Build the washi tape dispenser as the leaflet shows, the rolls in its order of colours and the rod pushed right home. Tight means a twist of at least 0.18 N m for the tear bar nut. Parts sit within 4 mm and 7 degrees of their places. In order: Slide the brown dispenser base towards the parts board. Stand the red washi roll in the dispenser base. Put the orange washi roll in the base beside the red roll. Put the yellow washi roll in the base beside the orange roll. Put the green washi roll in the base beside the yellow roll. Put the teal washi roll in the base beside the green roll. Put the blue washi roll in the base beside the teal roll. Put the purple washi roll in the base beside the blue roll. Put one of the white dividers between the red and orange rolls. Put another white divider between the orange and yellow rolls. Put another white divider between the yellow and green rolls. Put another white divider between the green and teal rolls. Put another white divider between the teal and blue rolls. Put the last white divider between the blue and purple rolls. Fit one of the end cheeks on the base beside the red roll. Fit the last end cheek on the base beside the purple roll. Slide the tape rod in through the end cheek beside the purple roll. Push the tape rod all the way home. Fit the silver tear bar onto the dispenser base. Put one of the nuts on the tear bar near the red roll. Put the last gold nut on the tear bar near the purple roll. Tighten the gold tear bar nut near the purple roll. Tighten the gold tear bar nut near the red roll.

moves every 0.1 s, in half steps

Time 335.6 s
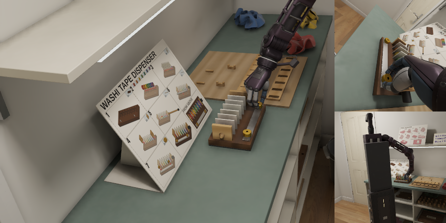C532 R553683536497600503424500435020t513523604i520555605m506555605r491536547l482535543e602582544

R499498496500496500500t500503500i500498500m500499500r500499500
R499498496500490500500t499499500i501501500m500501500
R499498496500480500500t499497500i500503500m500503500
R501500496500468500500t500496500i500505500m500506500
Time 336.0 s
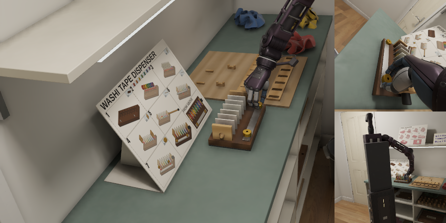C532 R553683536496600503429500430023t513521605i521556605m506557605r492535547l482535543e601582545

R499500496500438500500t500495500i500506500m500506500r500499503l500498502e458510493
R499500498502412500500t500497500i500504500m500503500l500499504
R500500500502398500500r500499506l500499503
R500498500500394500500l501500505
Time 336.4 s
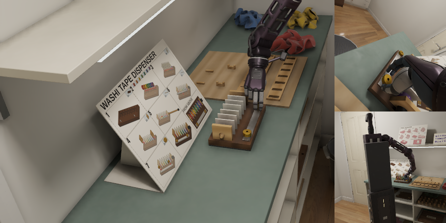C532 R553683536494600501480500402032t513517605i520562606m506562605r492534550l482533546e589584543

R500498498500390498500
R500498498502386499500r500500502
R500496498502384500500r500500502
R499496498500384500500
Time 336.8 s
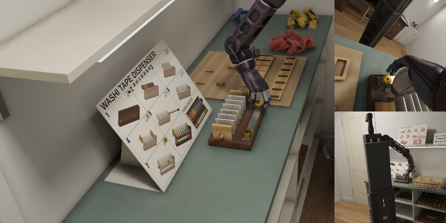C532 R553683536495600497559500420033t513517605i520562606m506562605r492534554l482533549e574586537

R499498498500384498500l500500501
R498498500502382499500
R499500498502382500500
R499500498502382500500
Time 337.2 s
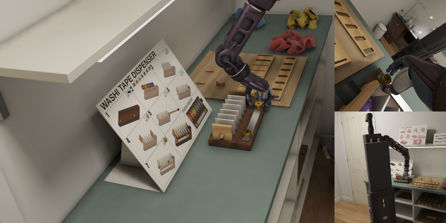C532 R552683536499600495600500494033t513517605i520562606m506562605r492534555l482533550e566584535

R499498498500382500500
R499498498500386500500
R499500498502384500500
R499500498502384500500e506494508
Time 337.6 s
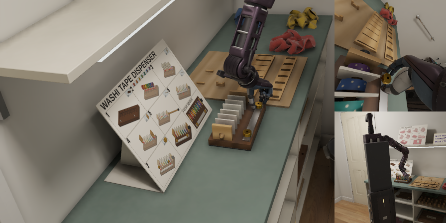C532 R552683536504600496568500573033t513517605i520562606m506562605r492534555l482533550e563581535

R499500498500384500500
R500500498500394500500
R501498496500432502500
hold
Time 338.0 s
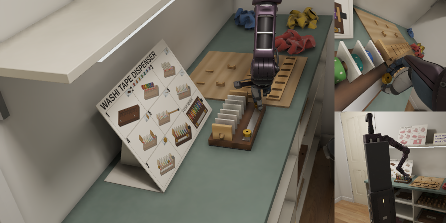C532 R552683535506600499505501600033t513517605i520562606m506562605r492534555l482533550e565580538

hold
hold
hold
hold
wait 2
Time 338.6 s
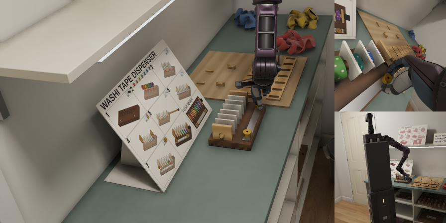C532 R552683535505600499501501600033t513517605i520562606m506562605r492534555l482533550e565580538

R500500498502504500500t500506500i500494500m500495500
R500500498502508499500
R500500498502510499500i499494500m500495500
R500498498500512500500t500505500i499495500m500495500
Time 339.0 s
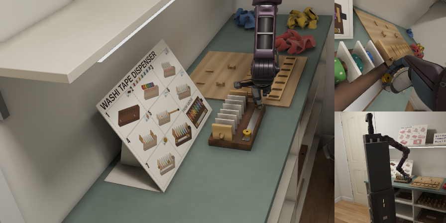C532 R552683535505600500506499600023t513522605i520557606m506558605r492534555l482533550e565580537

R500498498500524500500t500503499i499497499m500498499
R500500498500540500500t501509497i499495498m499496498r500500498l500500498
R500500498500570500500t502514495i499493497m499494497
R502498500502598500500t502514496r500500497
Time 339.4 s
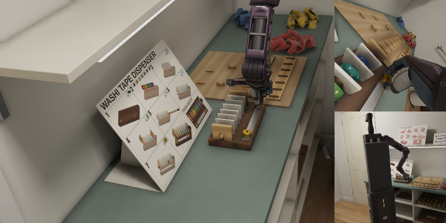C532 R552683536505600498538500593020t512524604i520556605m505556605r492534554l482533549e564581536

R502498500502612500500i499492498m500494498l501500498
R502498499500614500500r500500498
R502498499500616502500r500500498l501500498
R503498497500616502500r500500498l500500498
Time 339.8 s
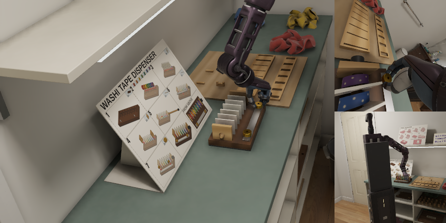C532 R552683536502600496595500533019t512524604i520555605m505555605r492533551l483533547e565584534

R503498497500614500500
R503498497500612500500t503514496r500500498l500500498
R503498497500614502500
R503498497500614502500
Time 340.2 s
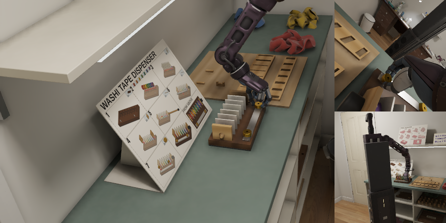C532 R552683536498600497586500450019t512524604i520555605m505555605r492533549l482533545e569586535

R503498495500616502500
R503498495500614502500r500501499l500501499
R503498495500612502500e569494528
R501498494500608502500
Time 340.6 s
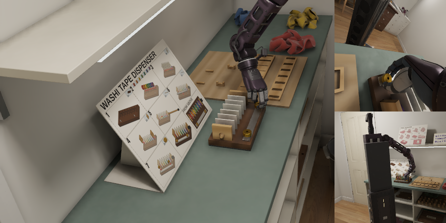C532 R552683536495600500518501402019t512523604i520555605m505555604r492534548l482534544e580585540

R501498494500604502500
R501498494500602502500r499501499l500501499
R500498494500602502500
R501498494500596502500
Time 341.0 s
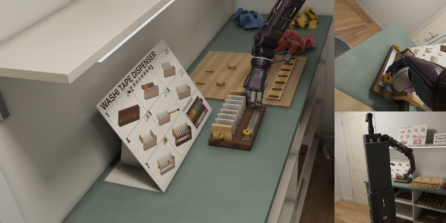C532 R552683536496600503443501418019t512524604i520555605m505555605r491535547l482535543e596582544

R501498494500560500500
hold
hold
R500498494501498502500
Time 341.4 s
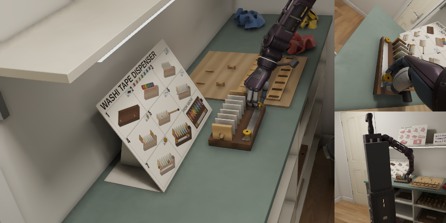C532 R553683536498600504423501436019t512524604i520555605m505556605r491535547l482535543e602582544

hold
hold
hold
hold
R499498496500496500500t501507498i499496499m500497499r500501500
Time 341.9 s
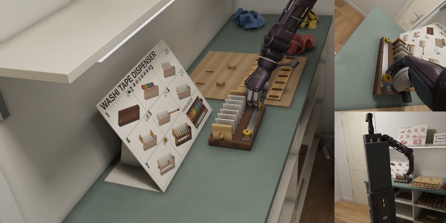C532 R553683536496600504424500435019t512524604i520555605m505556605r491535547l482535543e603582544

R499498496500490500500t500501500i500501500m500500501r500500499
R499498496500480498500t500498500i500502500m500502500r500499500
R499498496500468498500t500496500i500504500m500504500r500499500
R499500496500440500500t500496500i500505500m500505499
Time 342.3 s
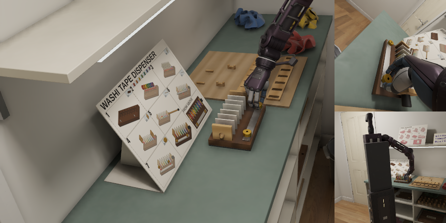C532 R553683536497600504431500427023t512522604i520557605m505557605r491535547l482535543e599582545

R499500498500412500500m500503500r500501500
R500498500500398498500
R500498500500394498500r500500501
R500498500500390498500t501499500r500500503l500499501
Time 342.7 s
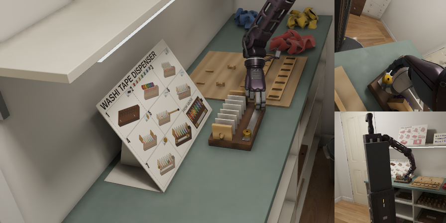C532 R553683536495600500500500400030t512518604i520561605m505561605r491535547l482535543e584584542

R500498498500388498500m500501500r500499503l501498505
R500498498502384499500r500499505l500499503
R500498498502382499500t500499500r500500504l500499505
R499496498500384498500r500500502
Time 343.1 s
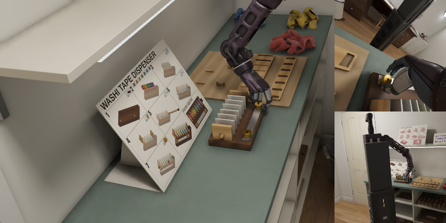C532 R553683536496600497576501434031t513518604i520561605m505562605r492534552l482533547e571586536

R499498498500384498500r500500502l501499503e471498486
R499500498500382498500l501500501
R499500498500382500500r500500502l501500501
R499498498500384500500
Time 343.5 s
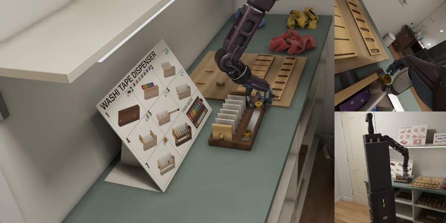C532 R553683536501600495600500506032t513517604i520561605m505562605r492534554l482533549e565584534

R499498498500386500500
R498498500502386500500r500500501
R500500498502384499500
R499500498500384498500
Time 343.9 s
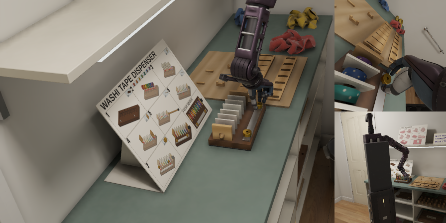C532 R553683536505600498550499586032t513517604i520561605m505562605r492534555l482533550e564581536

R499500496500394500500
R499500496500434502500
R499498498500476502500
hold
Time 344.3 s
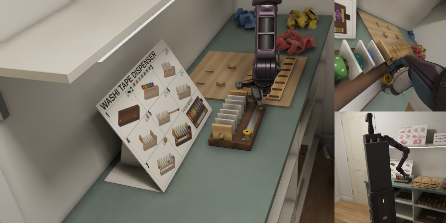C532 R552683535505600500501500600032t513517604i520561605m505562605r492534556l482533550e565580537

hold
R500500498
hold
R502500499
R502502500
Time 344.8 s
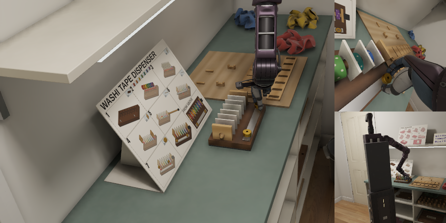C532 R552683535505600500501500600032t513517604i520561605m505562605r492534556l482533550e565580537

hold
hold
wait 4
R499496496500504498500t500505500i500495500m500495500
R499496496500508498500
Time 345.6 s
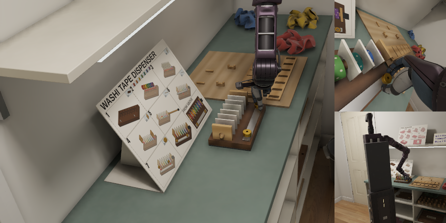C532 R552683536505600500502500600030t513518604i520561605m505561605r492534556l482533550e565580537

R499496498500510500500i500495500m500495500
R500498498500512500500t500504500i500495500m500495500
R500498498500524500500t500504500i500499500
R500500498500540500500t500502499i499498499m500499499
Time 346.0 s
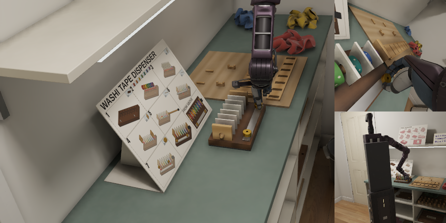C532 R552683536506600499514500599022t512522605i521556606m505556606r492534556l482533550e564580537

R500500498502570500500t501507498i499496498m500497498r500500499l500500499
R500498498502598500500t502512497i499493498m500495498r500500497l500500498
R500498498500614500500t502513497
R502498499500616500500t502513496i499493498m500495498l501500498
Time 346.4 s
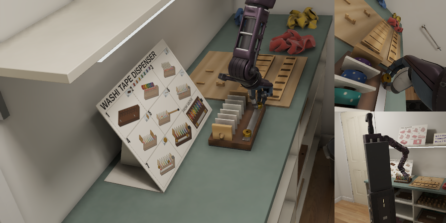C532 R552683536504600497572499569019t512524604i520556605m505555605r492534553l482533548e563582535

R502498499500616500500r500500498l501500498
R502498499500614500500t503514496i498492498m500493498r500500498
R503498497500616502500m500494498r500500498l500500498e521518499
R503498497500616502500
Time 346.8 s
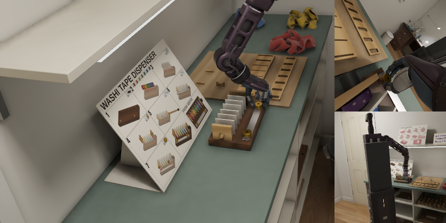C532 R552683536500600495599500490019t512524604i520556605m505555605r492534551l483533546e566585534

R505498497500616500500i499491498r500500498l500500498
R503498497500614500500
R503498495500614500500
R503498495502614500500i498493498r500501498l500501499
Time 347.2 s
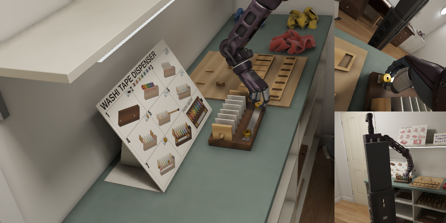C532 R552683536497600497556500417019t512523604i521554605m505554605r492534549l482533544e573586537

R503500495501612502500
R503498495500608502500
R503498495500604502500
R501500494500602500500e580490517
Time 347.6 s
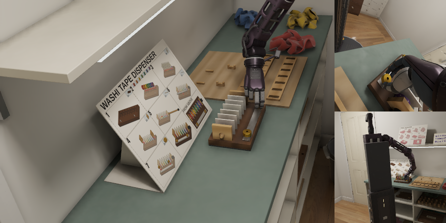C532 R552683536496600502478501402019t512523604i520555605m505554605r492535548l482534544e588583543

R501500494500602500500
R501498494501592502500
R501498494501558502500
hold
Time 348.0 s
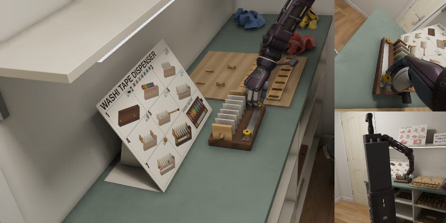C532 R553683536497600504424501435019t512524604i520556605m505555605r492535548l482534544e602582544

R501500494500502500500
hold
R501498494500498500500t502510497i499493498m500495498r500501499l500501499
R501498494500494500500t501504499i500498499m500498499r500501500l500501500
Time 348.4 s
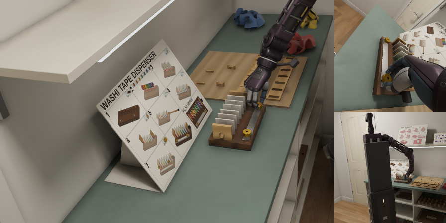C532 R553683536497600504423500436019t512524604i520556605m505555605r492535548l482534543e603582544

R501498494500488500500t500499500i500501500m500501500r500499500l500500501
R501498494500480500500t500497500i500503500m500503500r500499500l500499501
R500498494500468500500t500495500i500505500m500505500
R499500496500438500500t501495500i500505500m500505500r500500503l501499502
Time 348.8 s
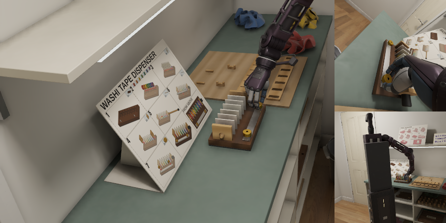C532 R553683536496600503434500425025t512521604i520559605m505558605r492534548l482534544e600582545

R499500498500410500500l500499503
R498500500500398498500r499501505
R498498500500394498500r500500504
R499498498500390498500r500500504l500500501
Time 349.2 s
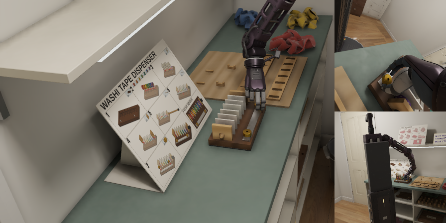C532 R553683536495600500500500400032t513517604i520562605m505562605r492534553l482533547e584584542

R501498496500388498500r500499503l501500501
R500496498500386500500l501500501
R500498498500382500500l500500501
R499498498502380499500l500500501
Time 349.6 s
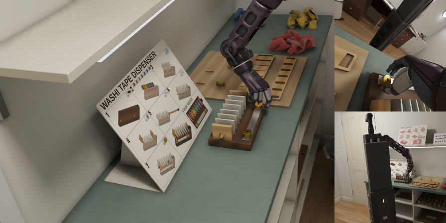C532 R553683535497600496575500434032t513517604i520562605m505562605r492534555l482533548e571586536

R499498498502382499500l500500502
R499498498500382498500
R497498497500384500500
R497500497500384500500e492492500
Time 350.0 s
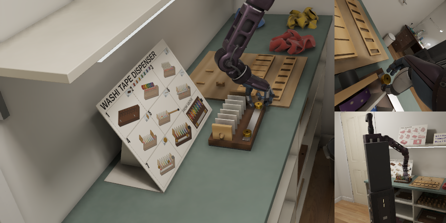C532 R553683536501600495600499506032t513517604i520562605m505562605r492533556l482533550e564583535

R499500498500384500500
R500500498500384498500
R499498498500384500500
R499498498500384500500
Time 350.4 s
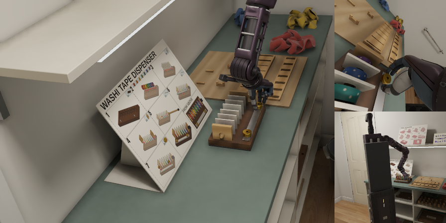C532 R552683536505600498550500587032t513517604i520562605m505562605r492533556l482533550e564581536

R499500496500394500500
R499500496500432500500
R500500498500476500500
hold
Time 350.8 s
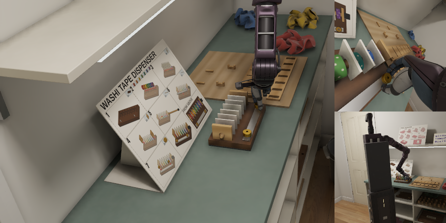C532 R553683535506600500501500600032t513517604i520562605m505562605r492533556l482533550e565580537

hold
hold
R500498498
hold
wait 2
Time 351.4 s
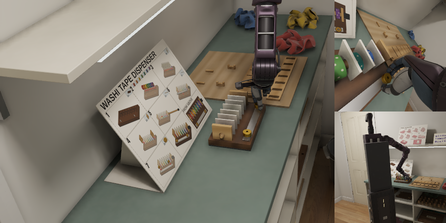C532 R552683535506600500501500600032t513517604i520562605m505562605r492533556l482533550e565580537

R500500500500504502500t500504500i500495500m500495500
R500500500500508502500
R500500498500510502500t500504500i500495500m500495500
R500500498500512500500t500504500i500495500m500495500
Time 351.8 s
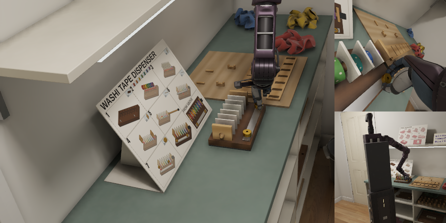C532 R552683536505600499506500600024t513521604i520557605m505557605r492533556l482533550e565580537

R500498498500524500500i500495500m500495500
R500498498502540500500t500499500i500499500m501500500
R500500498500570500500t500505499i499497499m500498499r500500499
R500500498500598500500t501511497i499495498m500496498r500500498l500500498
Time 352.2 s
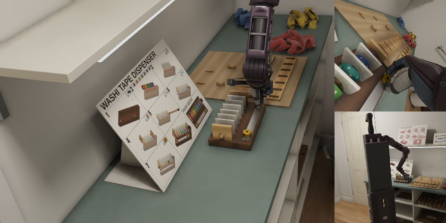C532 R553683536504600498537500593022t513521604i520556606m505555605r492533555l482533550e564581536

R500498498500612500500t502515496i499493498m500494497r500500497l501500498
R500498498500616500500
R500498498500616500500t503514496i498492498m500493498r500500498l501501498
R502498499500616502500r500500498
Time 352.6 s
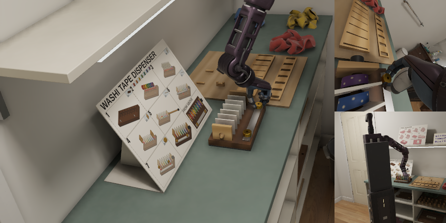C532 R552683536501600496594500533019t512523604i520555605m506555605r492533553l483533548e564583534

R502498499500616502500r500500498l500500498
R502498499498614500500r500500498l500500498
R502498499498614500500
R502498499500616502500t503514496r500500498l500500498
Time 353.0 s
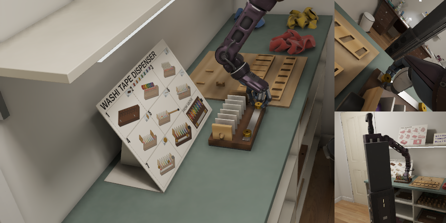C532 R552683536497600496586500449019t512523604i520555605m506554605r492533550l482534545e568586535

R503498497500616502500
R503498497500614500500e560502524
R503498497498612500500t503514496r500501499l500501499
R503498497500610502500
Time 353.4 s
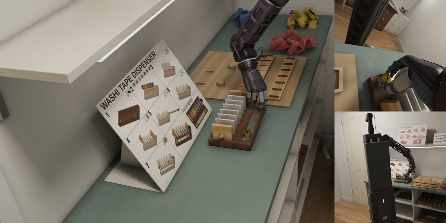C532 R552683536495600499517500401019t512523604i520555605m506554605r492534549l482534544e580585540

R503498497500604502500
R503498495500602500500
R503498495500602500500t503514496r500501499l500501499
R503498495500592502500
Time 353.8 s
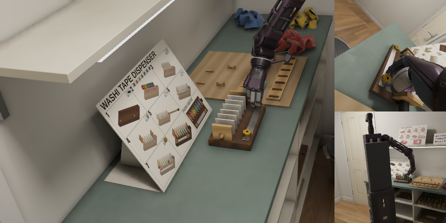C532 R552683536496600503443500418019t512523604i520555605m506554605r492534548l482535543e596582544

R503498495500558502500
R503498495500522500500
Ri499491497m499493497r499501499
hold
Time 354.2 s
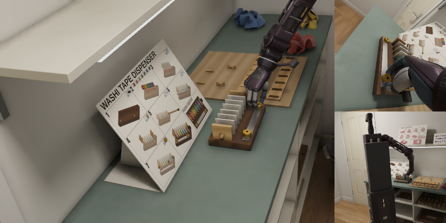C532 R552683536497600503423500436019t513523604i520556606m505554605r492535547l482535543e602582544

Rt502510497i499493498m500495498r500501500
R501498494502494500500t501504500i500498500m500498500r501500500
R501498494502488500500t500499500i500501500m501501500
R501498494500478500500t500497500i500503500m500503500r500499500
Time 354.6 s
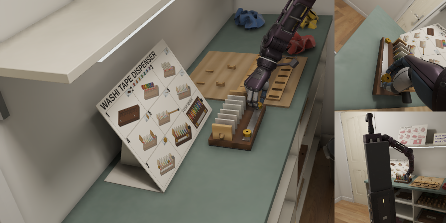C532 R552683536496600504426500433021t512522604i520557606m505555606r492536547l482535542e602582544

R501500496500466500500t500495500i499505500m500505500
R501500496500440500500t500494500i500505500m500507500r500499501l500499503
R499500496500412500500t500497500m500505500r500499505l501497503
R499498498502398499500m500502500l500499504
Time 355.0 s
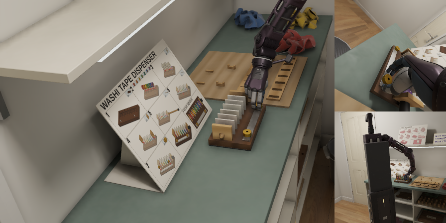C532 R553683536494600502461499408033t512517604i520562606m505562606r492534549l482534545e592583544

R498498500502394499500
R500498498500390498500l500500501
R500498498500386498500r500500502l500500501
R500496498502382499500l500500501
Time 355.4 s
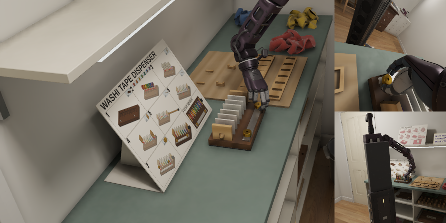C532 R553684536494600498540500408033t512517604i520562606m505562606r492534552l482534547e576586538

R500498498502382499500
R499498498500382498500r500500502l501499503
R499498496500382498500
R499498496502382500500
